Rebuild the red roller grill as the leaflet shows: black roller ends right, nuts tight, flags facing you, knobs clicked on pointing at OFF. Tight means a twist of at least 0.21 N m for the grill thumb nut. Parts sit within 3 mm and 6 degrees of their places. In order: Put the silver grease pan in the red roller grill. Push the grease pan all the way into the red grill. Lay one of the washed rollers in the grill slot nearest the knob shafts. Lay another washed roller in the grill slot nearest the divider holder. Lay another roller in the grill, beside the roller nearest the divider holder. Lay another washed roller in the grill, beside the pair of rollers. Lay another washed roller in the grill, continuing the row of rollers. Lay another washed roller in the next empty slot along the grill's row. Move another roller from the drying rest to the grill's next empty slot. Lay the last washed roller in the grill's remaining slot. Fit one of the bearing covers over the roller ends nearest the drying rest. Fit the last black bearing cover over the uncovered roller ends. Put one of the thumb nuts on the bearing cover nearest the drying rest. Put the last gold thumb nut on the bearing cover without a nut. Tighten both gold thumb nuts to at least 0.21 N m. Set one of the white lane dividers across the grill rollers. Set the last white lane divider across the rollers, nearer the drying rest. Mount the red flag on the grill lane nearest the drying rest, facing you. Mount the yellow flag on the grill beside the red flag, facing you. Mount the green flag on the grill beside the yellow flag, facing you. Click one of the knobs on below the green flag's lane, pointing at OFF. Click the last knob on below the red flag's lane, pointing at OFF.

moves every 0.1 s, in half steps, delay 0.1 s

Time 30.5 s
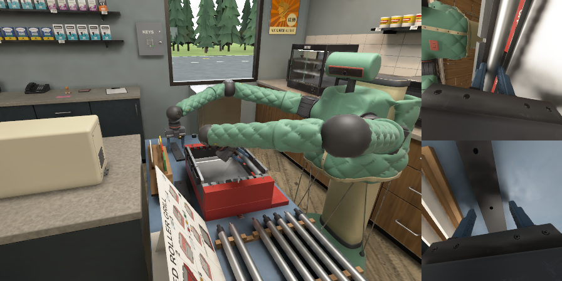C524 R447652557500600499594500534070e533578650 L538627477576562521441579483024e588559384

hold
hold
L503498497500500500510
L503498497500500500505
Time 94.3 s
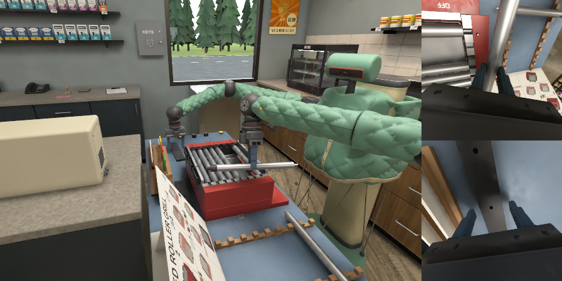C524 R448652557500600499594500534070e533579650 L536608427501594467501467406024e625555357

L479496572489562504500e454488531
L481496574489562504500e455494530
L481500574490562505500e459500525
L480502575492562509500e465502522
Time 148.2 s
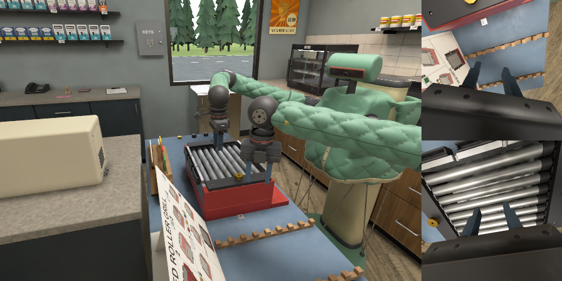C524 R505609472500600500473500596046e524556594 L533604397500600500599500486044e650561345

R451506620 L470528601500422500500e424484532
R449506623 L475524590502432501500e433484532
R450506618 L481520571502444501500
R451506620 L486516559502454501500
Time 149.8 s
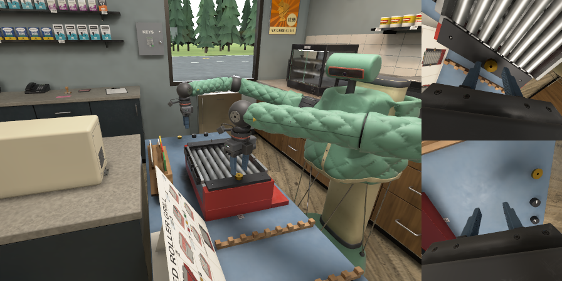C524 R460624576500600500473501596046e546574668 L524614427500600500580500560044e629553355

R455548607
R456558605e508532518
R465568586e505524510
R473578567
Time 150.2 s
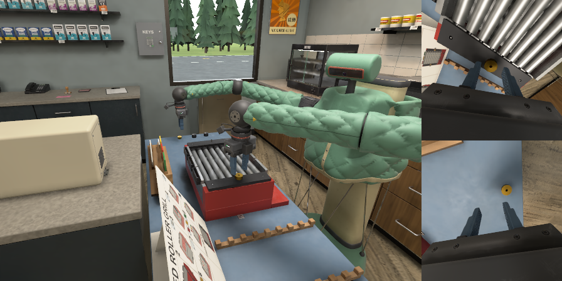C524 R450636599500600499473501596046e551581676 L524613427500600500580500560044e629553355

R483570541
R493550518
R500530506
hold
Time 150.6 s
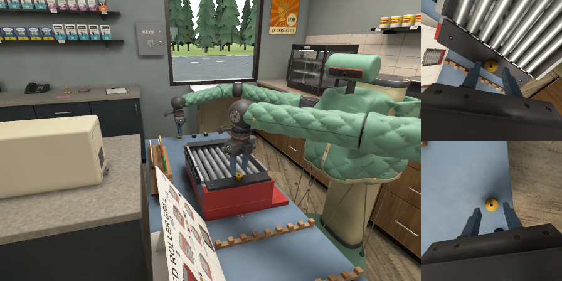C524 R447651607500600500473500596046e552586678 L524613427500600500580500560044e629554355

hold
hold
hold
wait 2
R502496494 L503500497
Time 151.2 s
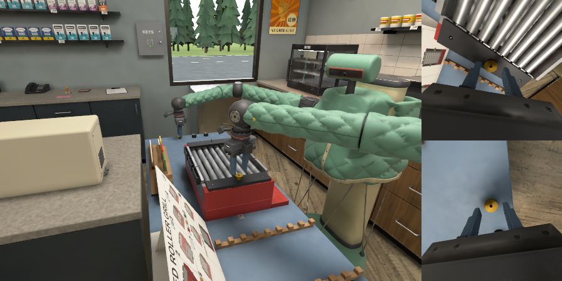C524 R447651607500600500473500596046e553587678 L524613427500600500580500560044e629554355

L504500495
hold
hold
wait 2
R500500500
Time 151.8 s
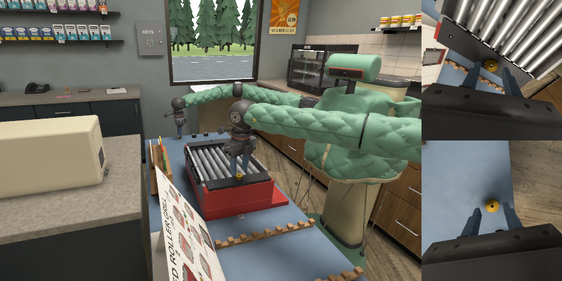C524 R447651607500600500473500596046e552587678 L524614426500600500580500560044e630554355

R498504499
R500506497
R501504498
R503504500
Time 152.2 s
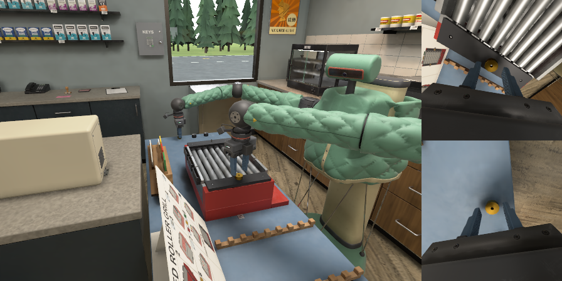C524 R446653607500600500473500596046e552587678 L524614426500600500580500560044e630554355

R503504500
R503506497
R501506498
R503504500
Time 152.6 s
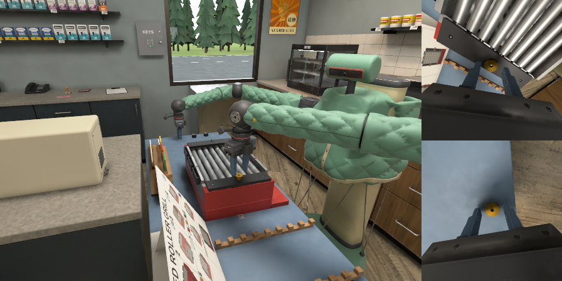C524 R446655607500600500473500596046e552588678 L524614426500600500580500560044e630554355

R503502500
hold
hold
R501496498500500500460
R501496498500500500460
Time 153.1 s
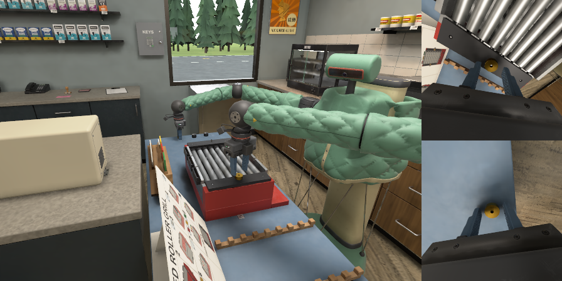C524 R446656607500600500473500596046e552588678 L524614426500600500580500560044e630554355

R504496498500500500460
R504496498500500500471
hold
hold
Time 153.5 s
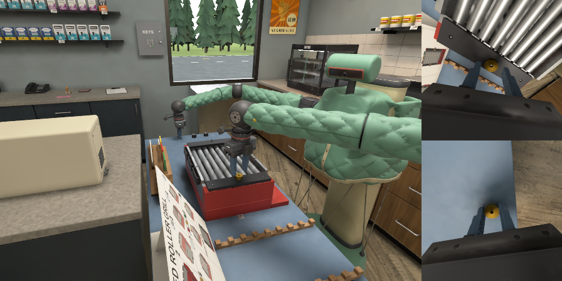C524 R446656607500600500473500596029e552588678 L524614426500600500580500560044e630554355

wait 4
R504480495
R506466490500498500500
R517462472500492500500
R529464451500488500500
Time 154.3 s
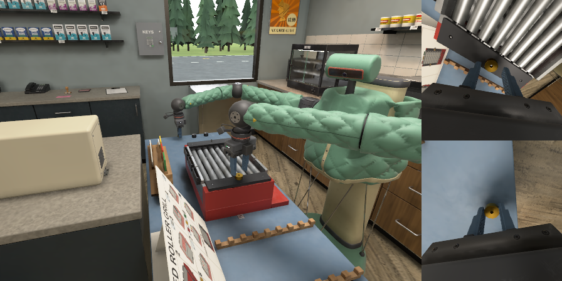C524 R447652605500600500472500596029e552588678 L524614426500600500580500560044e630554355

R542460428500482500500e481480476
R552454410500478500500
R557448401500476500500
R558448400500474500500
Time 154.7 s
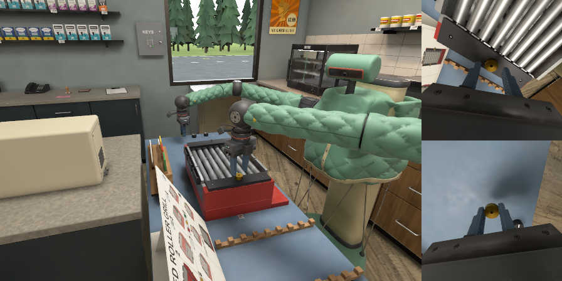C524 R455645591500600500460500592029e550583675 L524614426500600500580500560044e630554355

R556450400500474500500
R557448398500474500500e465476451
R558448400501474498500e467472450
R559448395498474499500e463472442
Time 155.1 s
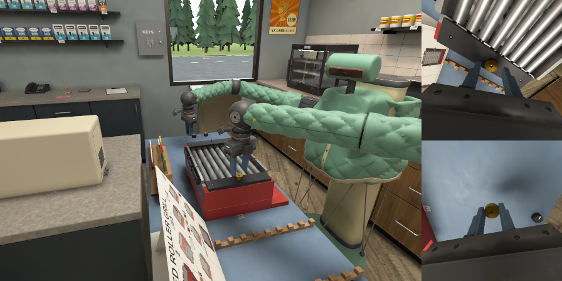C524 R468633566499600500441500581029e546579669 L524614426500600500580500560044e629554355

R559450395498474499500
R558448397500474500500
R559450395500474500500
R560452398500474500500e464474426
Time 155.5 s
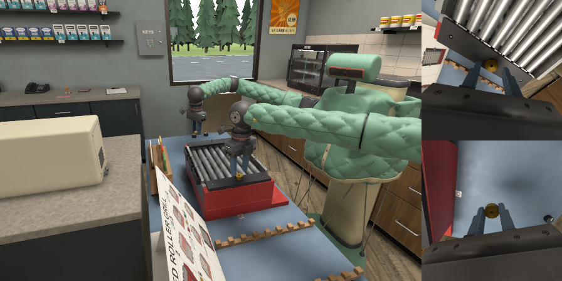C524 R479624547500600500428500569029e540573658 L524614426500600500580500560044e629554355

R558456400500474500500e466470423
R558458400498474499500e466476420
R553464408498476499500e469484423
R546472420500480500500e474488432
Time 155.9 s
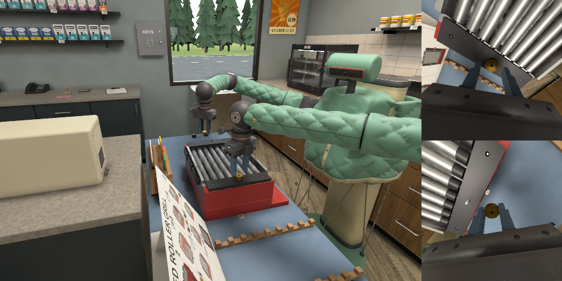C524 R493614521500600500414500552029e533566644 L525614426500600500580500560044e629554355

R534488442500486500500e479496445
R523498464500490500500
R512500486
R504498498
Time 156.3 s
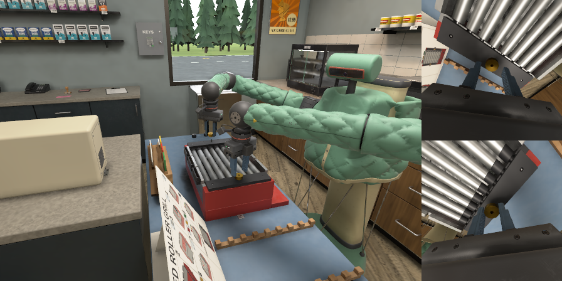C524 R499612510500600501410500543029e529563633 L524614426500600500580500560044e629554355

hold
hold
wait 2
R500498506
hold
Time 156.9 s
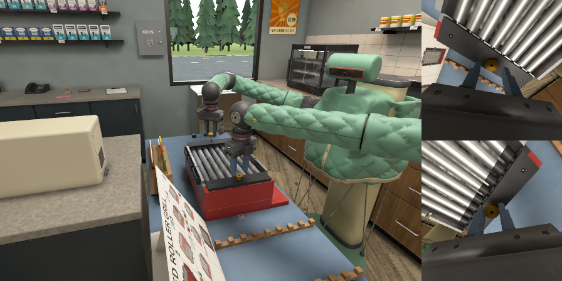C524 R499612510500600500410500543029e529563632 L525614426500600500580500560044e630554355

R502498504
hold
hold
R505510512
R508522521
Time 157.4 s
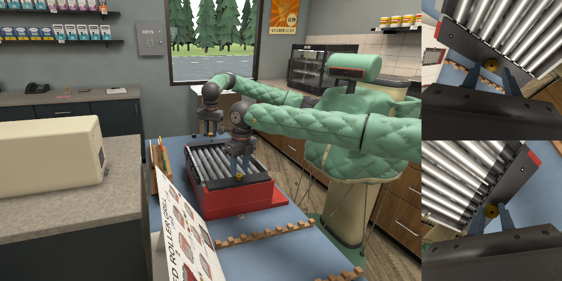C524 R499612510500600500410500543029e529564633 L525614426500600500580500560044e630554355

R507526517
R502520507
hold
R502500501
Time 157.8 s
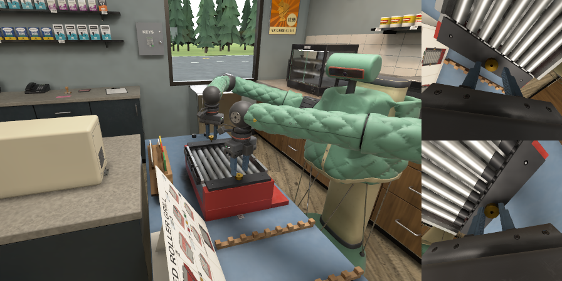C524 R500618513500600500410500543029e530567636 L525614426500600500580500560044e630554355

hold
hold
R502504501
R502512501
R502510501
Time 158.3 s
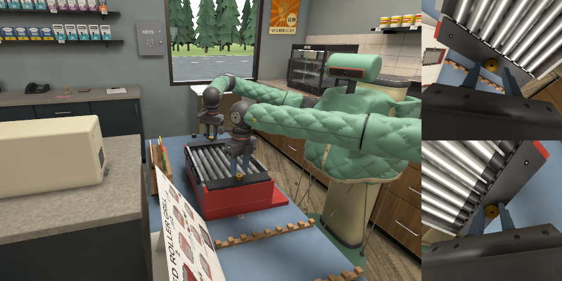C524 R500619513500600500410500543029e529567636 L525614426500600500580500560044e630554355

hold
hold
L502510501
L502522501
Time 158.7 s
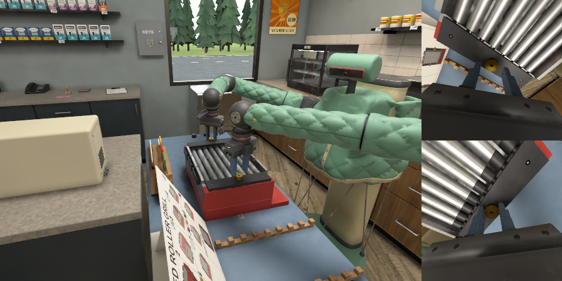C524 R500620513500600500410500543029e529568636 L525614426500600500580500560044e629554355

L502526501
L502520501
L502510501
hold
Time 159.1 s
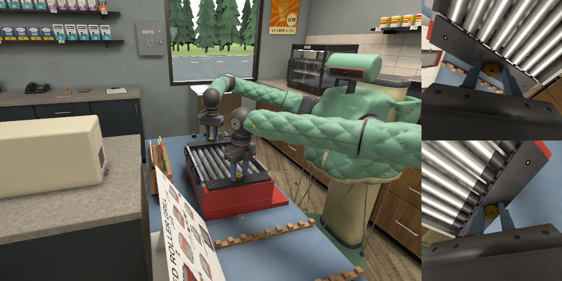C524 R500620513500600500410500543029e529568636 L525620426500600500580500560044e629556355

hold
L502496501499500502460
L502496501499500502460
L502498501500500500460
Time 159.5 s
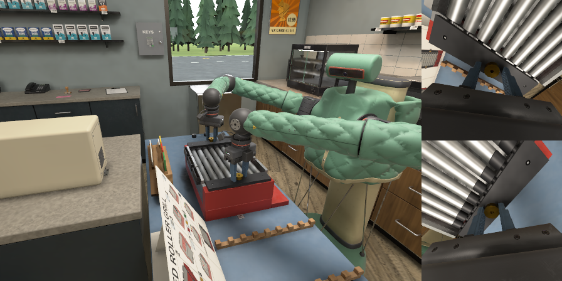C524 R500620513500600500410500543029e529568636 L524620426500600500580500560044e629556355

L502498501500500500460
L502498501500500500490
L502498501500500500490
L502498501500500500490
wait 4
R502502501500524500500e498500493 L502498501500524500500e488502505
R502502501500552500500 L502498501500552500500
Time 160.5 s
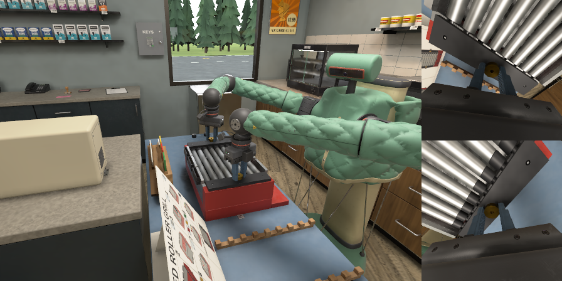C524 R500620513500600500410500543029e529568636 L525620426500600500580500560028e629556355

R502502501499578502500e500492494 L502498501500578500500
R502502501499600502500 L502498501500598500500
R502502501500608500500e499488492 L503498503500606500500e484522500
R502502501498606499500 L503498503500606500500
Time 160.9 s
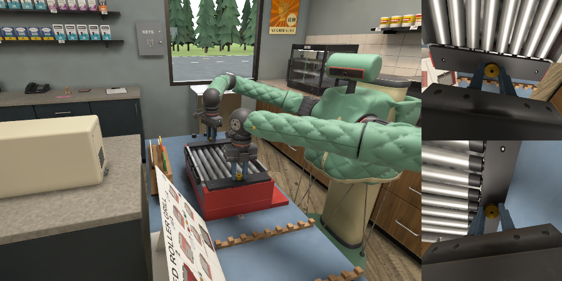C524 R500620513500600500446500584029e530564636 L524620426499600500600501509028e629559354

R502502501500606500500e501488490 L503498503500606500500e486520501
R502502501500608500500 L503498503500606500500
R502502501499608502500e501486490 L503498503500608500500e486520501
R502502501499608502500 L504498501500608500500
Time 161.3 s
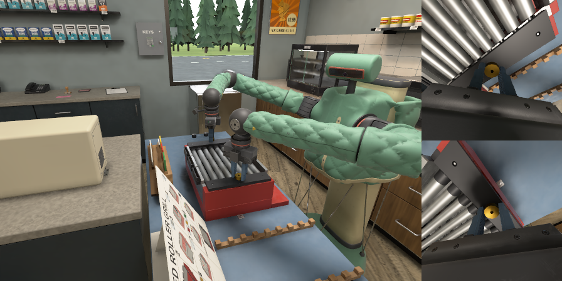C524 R500620513500600500524500597029e531560636 L524620426499600500575501434028e628563353

R503502500500608500500e501482487 L504498501500608500500
R503502500500606500500 L504498501498606499500
R503502500499610502500 L504498501498608499500e489516501
R502502501499610502500 L504498501500608500500
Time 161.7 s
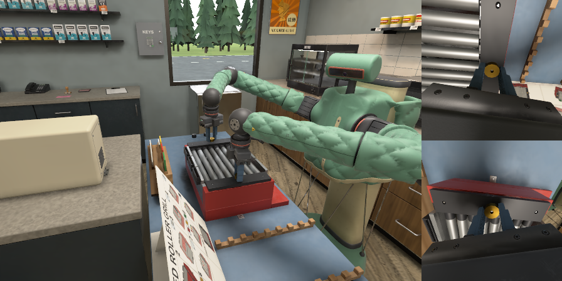C524 R500620513500600500581500558029e533555635 L524620426499600500514500401028e627566352

R502502501500608500500e502480486 L506498500500608500500e489516501
R501502498500606500500 L506498500498606499500
R501502498500606500500e502478483 L504498498498606499500e487518502
R500502500500608500500 L504498498500608500500
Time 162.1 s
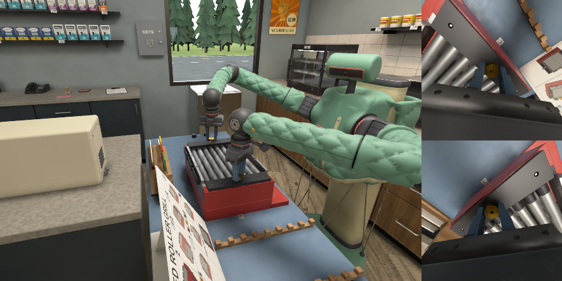C524 R500620513500600500596500471029e534550634 L524620426500600500430500429028e627569352

R500502500500606500500 L504498498499606502500e492516501
R500502500500610500500 L504498498497608500500
R500502500502608501500e504474480 L503498497497606500500e487516502
R500502500502608501500 L503498497500606500500
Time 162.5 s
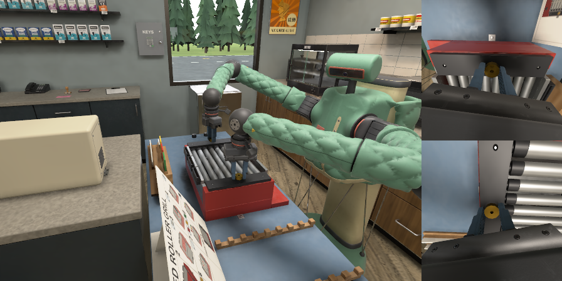C524 R500620513501600500544500410029e537544633 L524620426500600500400500503028e626572351

R500502500500608500500e506472478 L503498497500608500500e490514502
R500502500500608500500 L503498497499610502500
R500502500502608501500 L501498498499608502500e490514502
R500502500502608501500 L501498498499606502500
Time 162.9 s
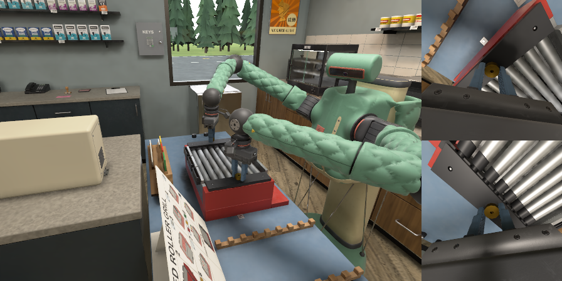C524 R500620513500600500465500406029e539536630 L525620426500600501433500575028e626575351

R502502501500608500500e511466472 L501498498499606502500e490514502
R502502501500608500500 L500498500500606500500
R502502501502594501500 L500498500500594500500e489512504
R502502501500576500510 L500498500499574502510
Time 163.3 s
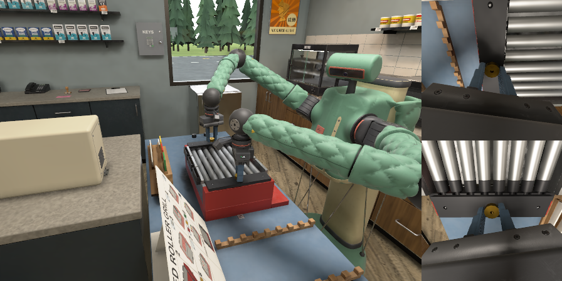C524 R500620513500600500412500452029e543527627 L525620426500600500498500600028e625577351

R502502501500548500500 L500498500499546502500
R502502501500522500500 L500496500500520500500
R502496501 L502496501
hold
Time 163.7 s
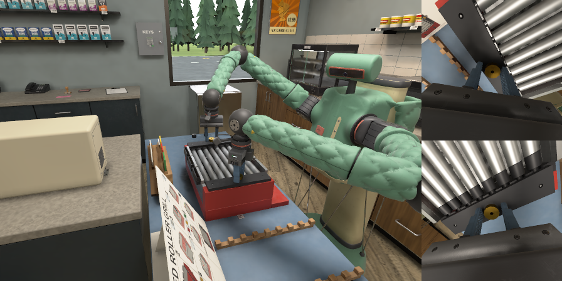C524 R500621513500600500400500498039e545523624 L524620426500600500544500590038e625578351

R503496503500484500500 L502494504499486502500
R503498503500464500500 L502496504499464502500
R500498503500436500500 L500498503500436500500e495494503
R500498503499412502500e476540506 L502498501500412500500
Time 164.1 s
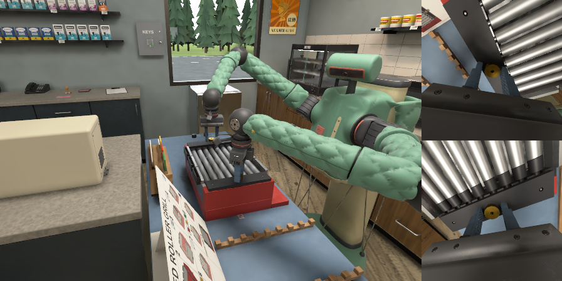C524 R500620513500600500400500490039e544525625 L524620426500600500537500593038e625578351

R502498501499398502500 L502496501500398500500
R503498503500392500500 L503496503500392500500
R503498503500394500500e475546505 L502496504500394500500e492494506
R500498503500394500500 L500498503500394500500
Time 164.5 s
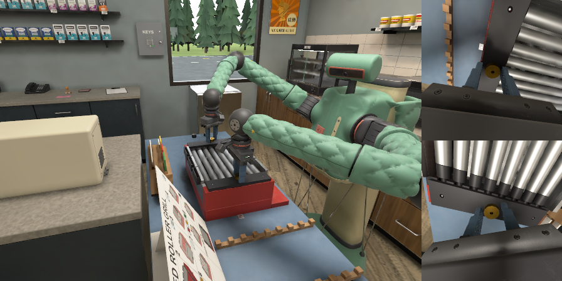C524 R500620513500600500429500430039e541533629 L524620426500600500471500596038e626576351

R500498503500394500500 L502496501500394500500e492490506
R502498501500392500500 L503498503500392500500
R503496503500394500500e482536500 L502496504500394500500e492492506
R502498504499396502500 L502496501500396500500
